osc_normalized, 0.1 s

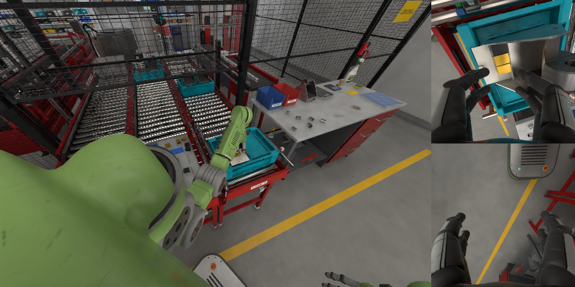R 354 -292 171, 0 0 -100, 0 100 0, 126, tips 18 -74 147, 18 74 147, -18 74 147, -18 -74 147. L 604 353 229, 18 8 -98, 63 76 18, 48, tips 18 32 147, 18 -32 147, -18 -32 146, -18 32 146. Base. Head 43 46. Camera 93 55 844, 51 48 -72, 68 -73 0

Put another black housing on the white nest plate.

[-0.002, 0.000, 0.001, 0.000, 0.000, 0.000, -1.00, 0.000, 0.000, 0.000, 0.000, 0.000, 0.000, 0.000, 0.000, 0.000, 0.000, 0.000, 0.000, -0.094, 0.036, 0.034, -0.003, 0.024, -0.188, 0.24, 0.000, 0.000, 0.000, 0.000, 0.000, 0.000, 0.000, 0.000, 0.000, 0.000, 0.000, 0.000, 0.000, 0.000, 0.000, 0.000, 0.000]
